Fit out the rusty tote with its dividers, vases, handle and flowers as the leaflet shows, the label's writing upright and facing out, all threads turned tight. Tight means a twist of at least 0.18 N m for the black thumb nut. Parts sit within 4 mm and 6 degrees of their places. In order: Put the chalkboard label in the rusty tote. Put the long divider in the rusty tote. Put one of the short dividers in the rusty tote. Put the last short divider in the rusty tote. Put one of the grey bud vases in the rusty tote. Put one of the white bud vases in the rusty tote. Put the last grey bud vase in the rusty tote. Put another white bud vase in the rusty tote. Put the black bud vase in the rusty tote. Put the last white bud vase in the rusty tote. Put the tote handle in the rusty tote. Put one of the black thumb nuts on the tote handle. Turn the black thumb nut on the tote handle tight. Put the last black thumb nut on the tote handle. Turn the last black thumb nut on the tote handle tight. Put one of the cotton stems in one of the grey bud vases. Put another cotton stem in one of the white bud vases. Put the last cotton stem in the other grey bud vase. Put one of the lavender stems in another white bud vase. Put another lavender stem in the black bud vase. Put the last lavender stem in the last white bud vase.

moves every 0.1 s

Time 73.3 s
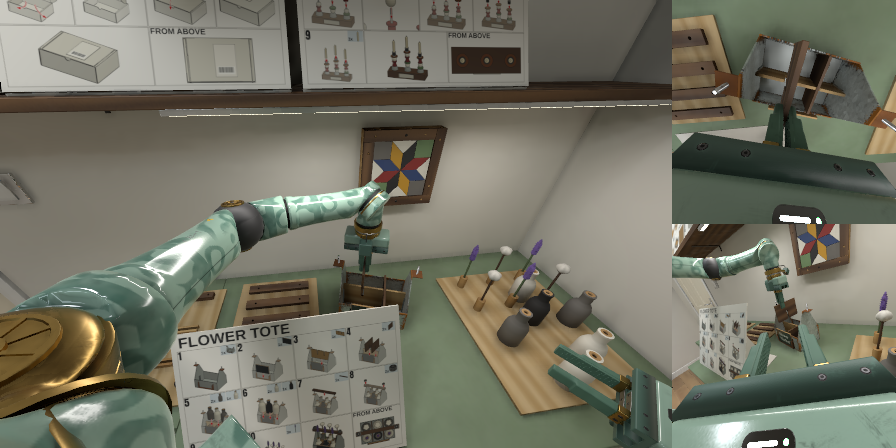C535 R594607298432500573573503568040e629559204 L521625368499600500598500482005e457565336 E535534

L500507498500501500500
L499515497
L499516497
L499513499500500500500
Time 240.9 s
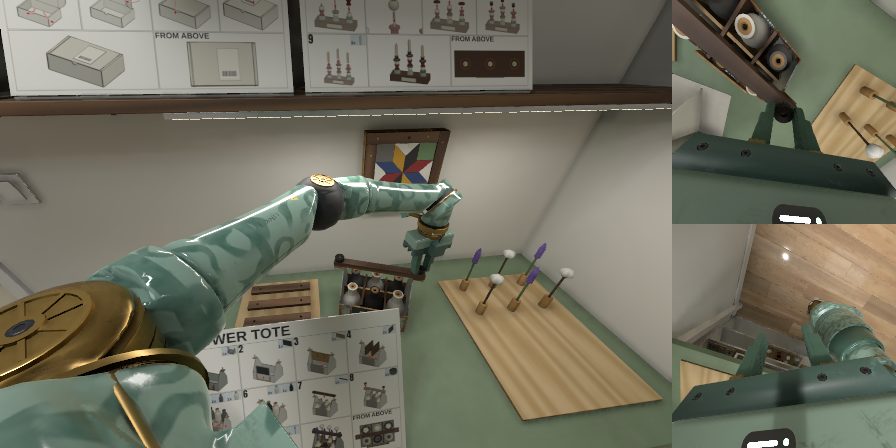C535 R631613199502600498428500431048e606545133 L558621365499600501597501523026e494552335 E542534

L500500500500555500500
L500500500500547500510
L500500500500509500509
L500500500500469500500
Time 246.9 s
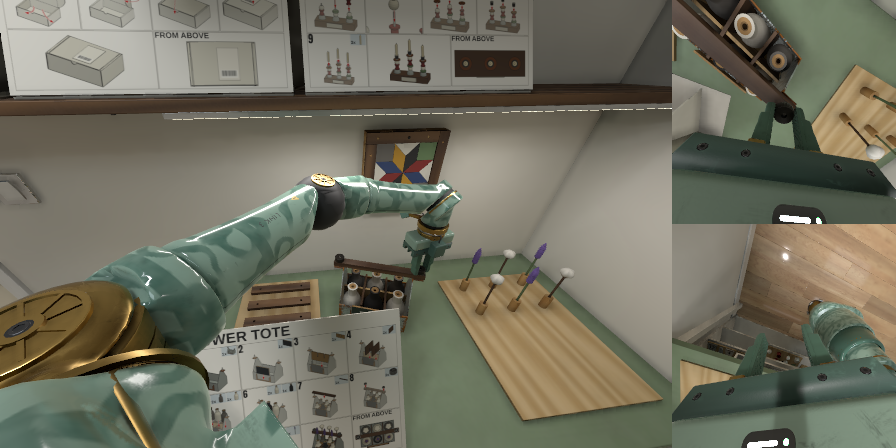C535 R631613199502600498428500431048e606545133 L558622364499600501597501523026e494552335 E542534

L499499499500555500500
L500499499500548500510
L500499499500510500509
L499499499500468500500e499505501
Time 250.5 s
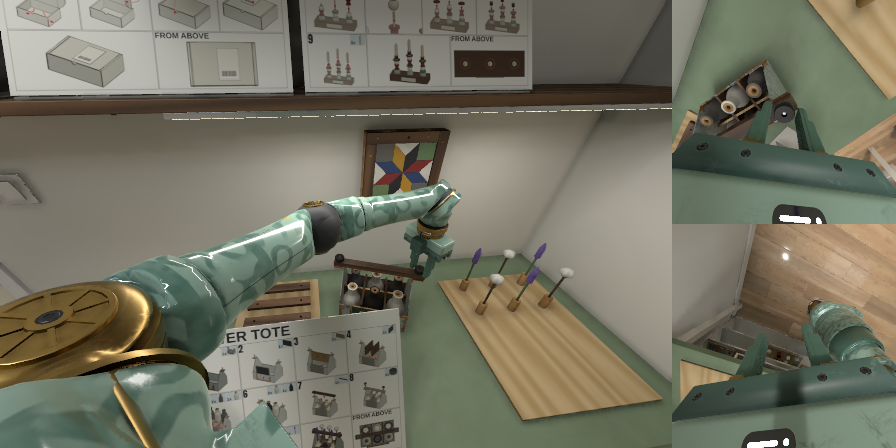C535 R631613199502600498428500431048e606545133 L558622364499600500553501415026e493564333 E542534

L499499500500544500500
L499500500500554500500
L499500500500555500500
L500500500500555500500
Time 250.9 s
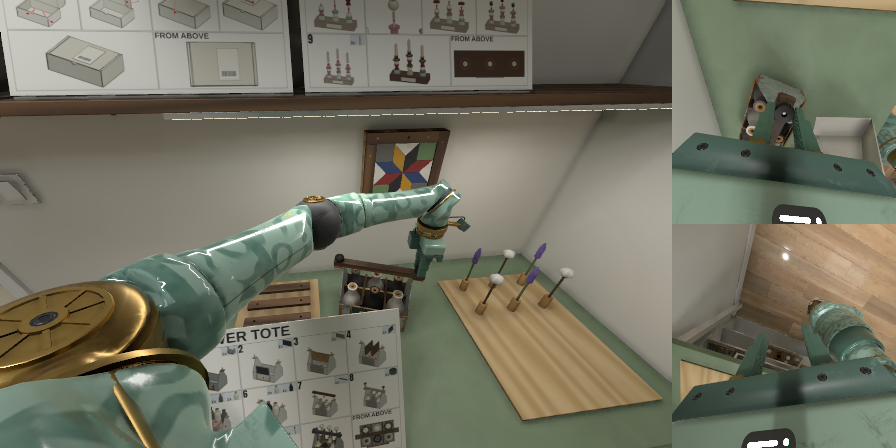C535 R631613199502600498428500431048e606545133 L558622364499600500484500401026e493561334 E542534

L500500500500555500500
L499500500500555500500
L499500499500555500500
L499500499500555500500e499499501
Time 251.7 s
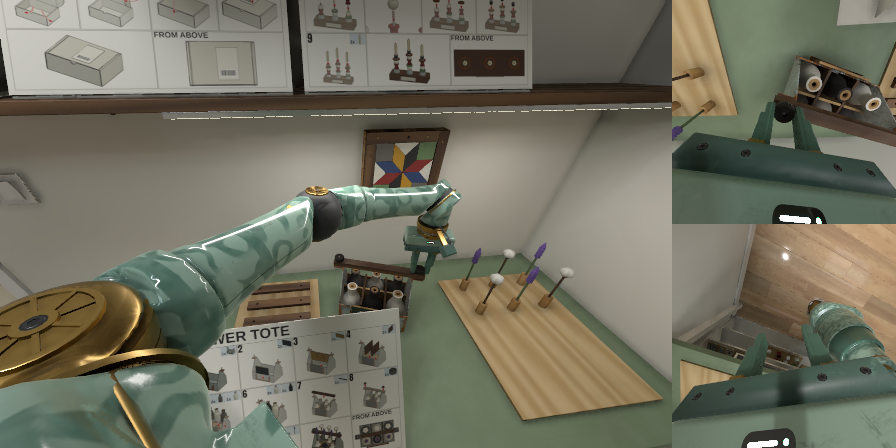C535 R631613199502600498428500431048e606545133 L558622364499600500403499523026e493557335 E542534

L499500499500555500500
L499500499500556500500
L499500499500555500500
L499500499500555500500
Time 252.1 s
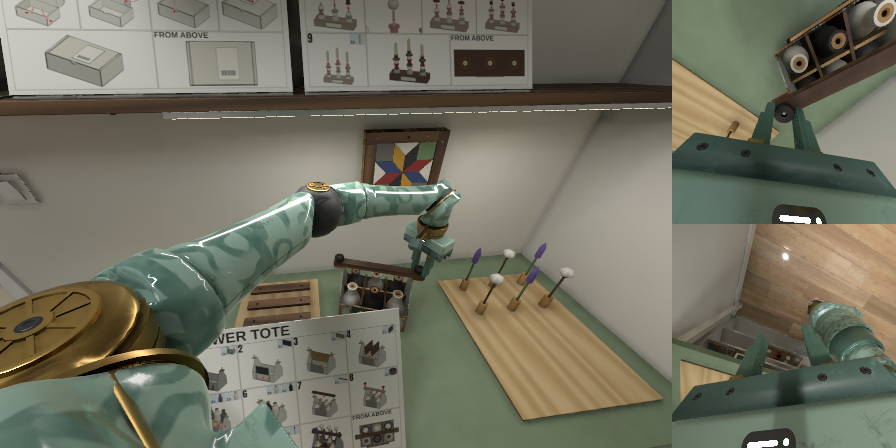C535 R631613199502600498428500431048e606545133 L558622364500600500451499587026e493555335 E542534

L499500499500555500500
L499500499500555500500
L499500499500556500500
L498500500500555500500
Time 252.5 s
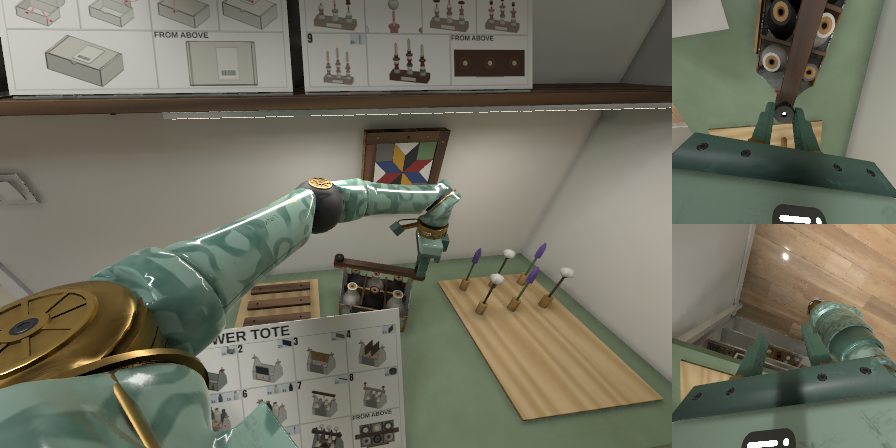C535 R631613199502600498428500431048e606545133 L558622364500600500531500595026e494554335 E542534

L499500500500555500500
L499500500500555500500
L499500500500555500500
L499500500500555500500
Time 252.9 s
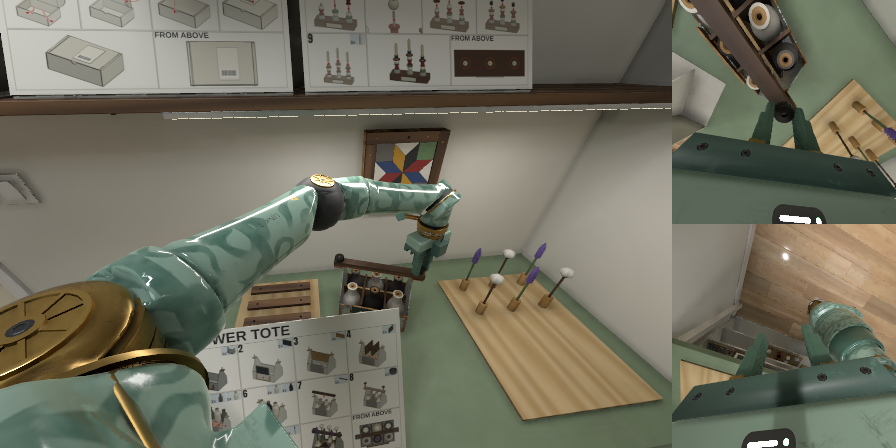C535 R631613199502600498428500431048e606545133 L558622364499600500591501542026e494552335 E542534

L499500500500555500500
L499500500500555500500
L499500500500548500510
L499500500500510500509
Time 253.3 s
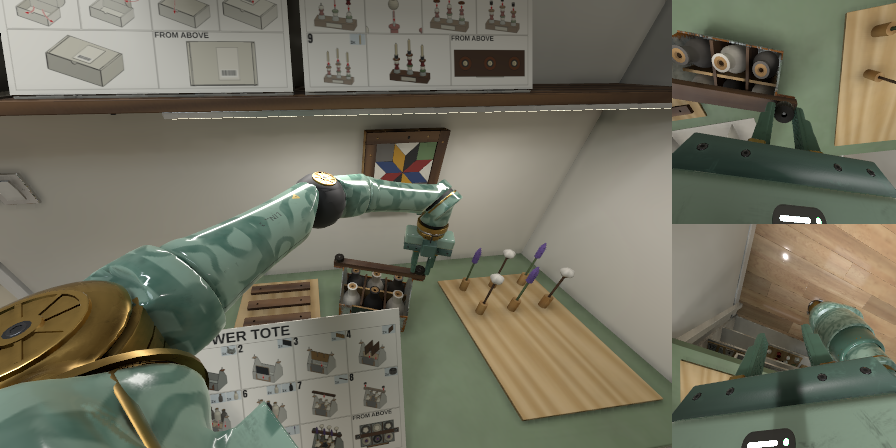C535 R631613199502600498428500431048e606545133 L558622364499600500594501466028e494551335 E542534

L499500500500468500500
L500499500500448500500e499506500
L500499500500445500500
L500500500500445500500
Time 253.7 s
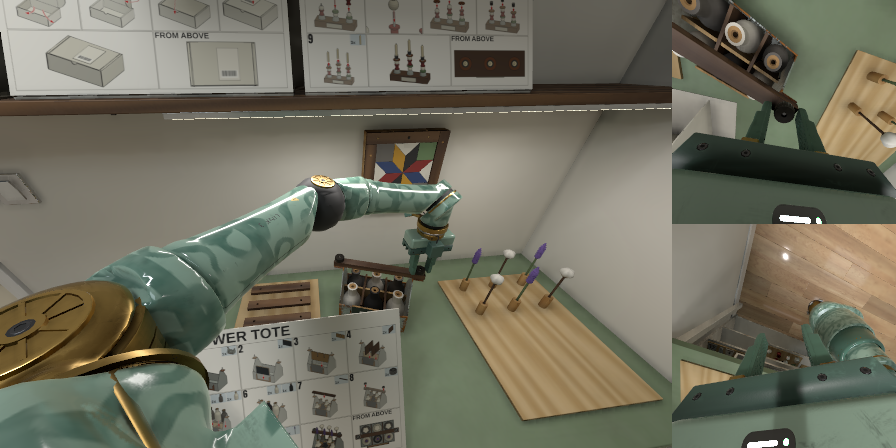C535 R631613199502600498428500431048e606545133 L558622364499600500599501517035e494553335 E542534

L500499500500445500500
L500499500501445500500
L499500500501444500500
L499500499500444500500
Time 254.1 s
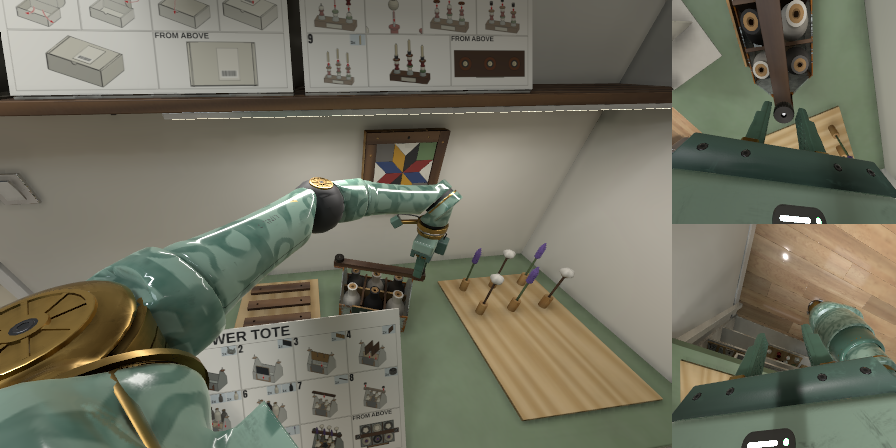C535 R631613199502600498428500431048e606545133 L558622364499600500555500584035e494554335 E542534

L500500499500445500500
L500499500500445500500
L500499500500445500500
L499500500500445500500
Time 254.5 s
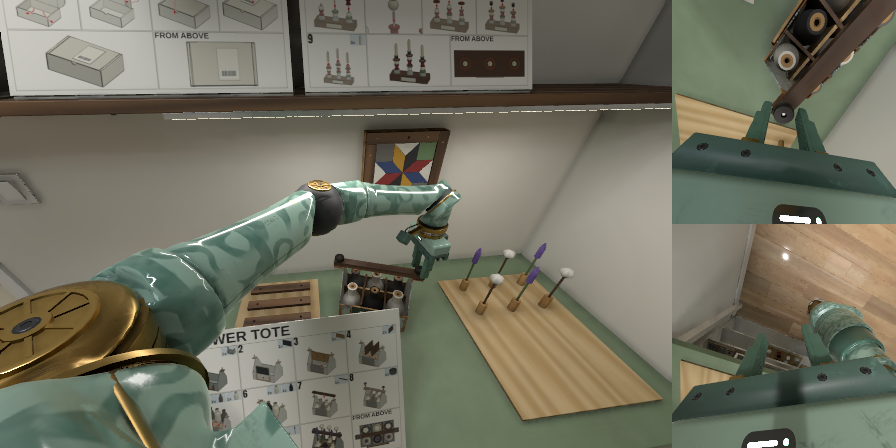C535 R631613199502600498428500431048e606545133 L558622364499600500466500594035e493555335 E542534

L500500500500445500500
L500500500500445500500
L500499500501445500500
L499499499500445500500e498507500
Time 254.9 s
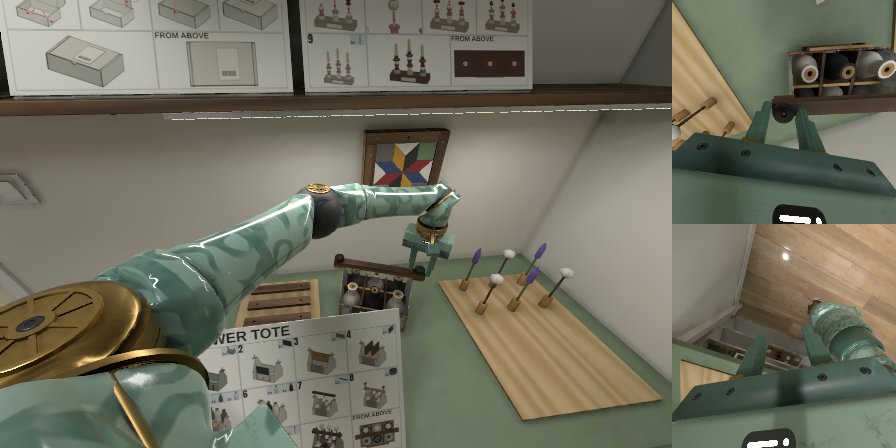C535 R631613199502600498428500431048e606545133 L558622364499600500408499539035e493556335 E542534

L499499499500445500500
L499500500500445500500
L500500500500445500500
L500500500500445501500
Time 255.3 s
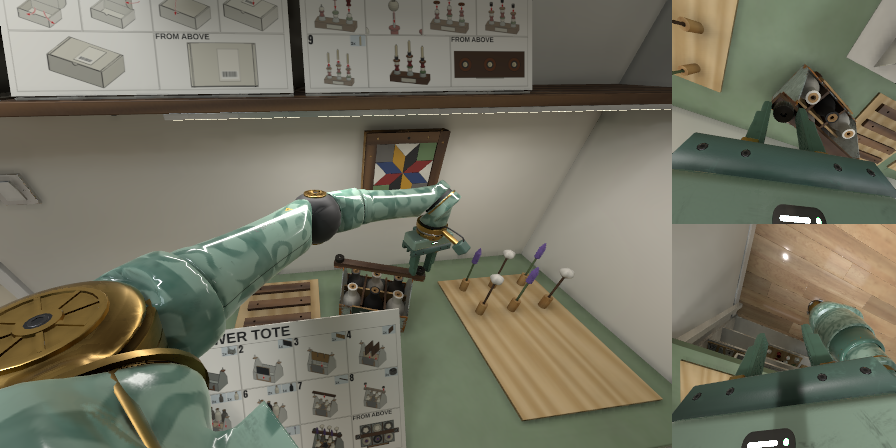C535 R631613199502600498428500431048e606545133 L558622365500600500409500459035e493559335 E542534

L500500499500445501500
L499500500500445500500
L499500500500445500500
L499500500500445500500
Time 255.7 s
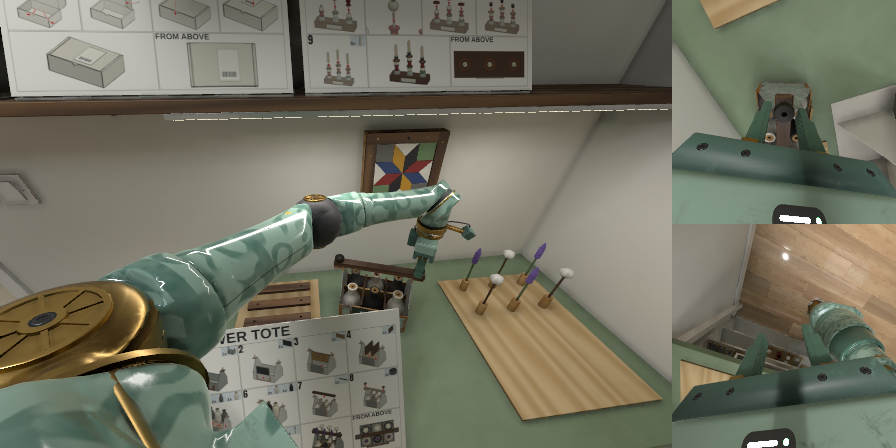C535 R631613199502600498428500431048e607545133 L558622365499600500468500405035e493561334 E542534

L500499499500445500500
L500499500500445500500
L500500500500449500500
L499500500500468500500
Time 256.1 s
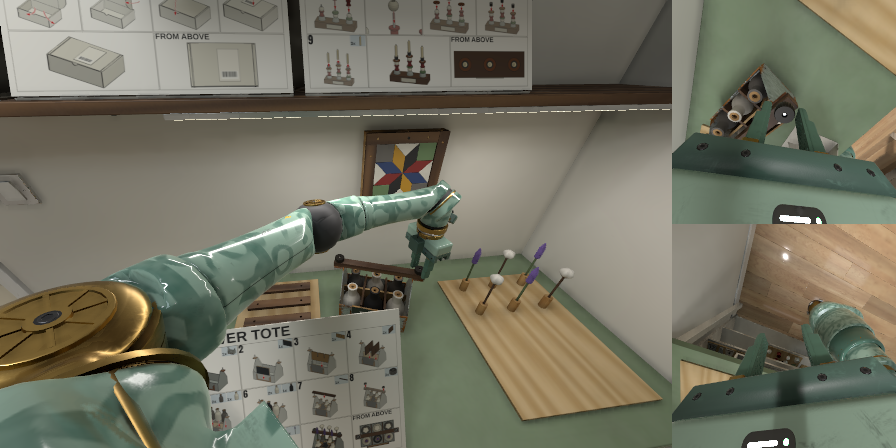C535 R631613199502600498428500431048e606545133 L558622364499600500546501411035e493563333 E542534

L499499500500488500500
hold
hold
L500500499500523500465
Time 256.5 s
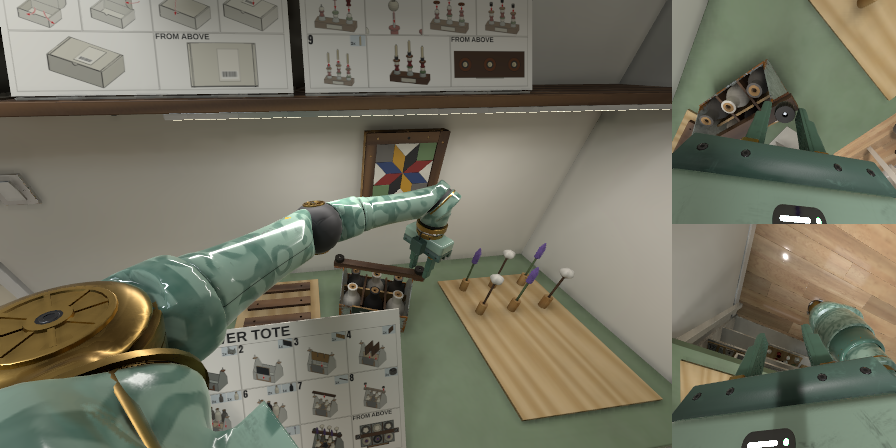C535 R631613199502600498428500431048e606545133 L558622364499600500555501417035e493564333 E542534

L501500499500546500500
L500499500500555500500
L500499500500555500500e500498501
L500499500500555500500
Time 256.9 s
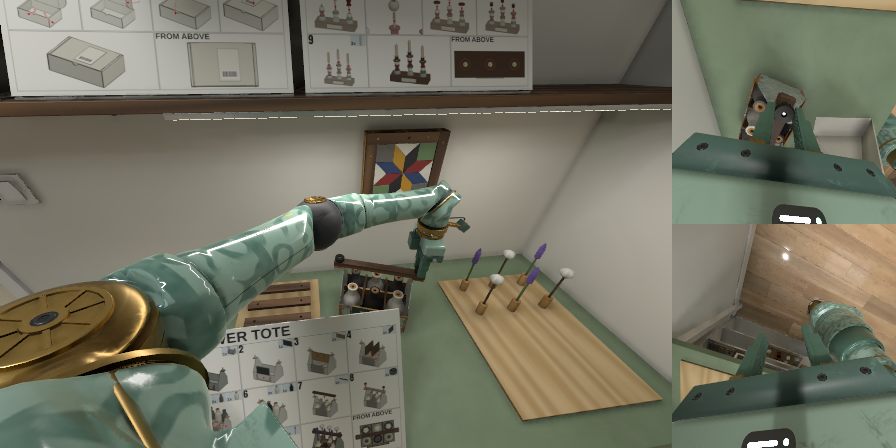C535 R631613199502600498428500431048e606545133 L558622364499600500484500401026e493562334 E542534

L500499500500555500500
L500499499500556500500
L500499499500555499500
L500499499500555500500
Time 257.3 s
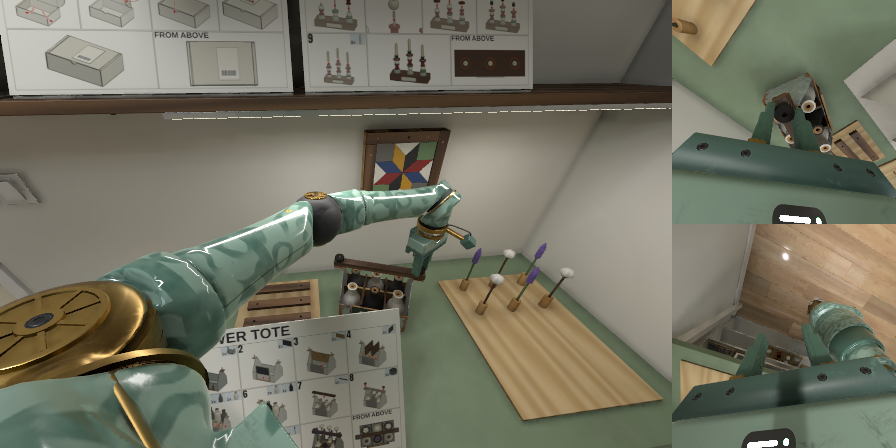C535 R631613199502600498428500431048e606545133 L558622364499600500423499436026e493560334 E542534

L500499499500555500500
L500499499500555500500
L500499499500555500500
L500499499500556500500
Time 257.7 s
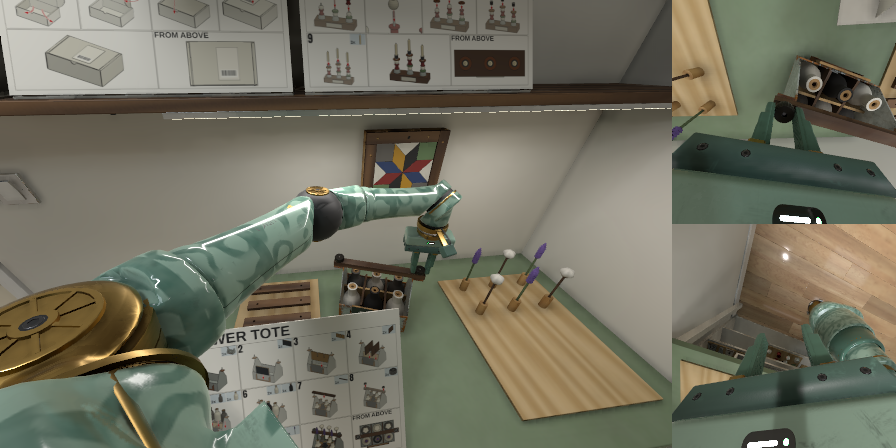C535 R631613199502600498428500431048e606545133 L558622364499600500403499523026e493557334 E542534

L500499499500555500500
L499499499500555500500
L499499499500555500500
L499499499500555500500
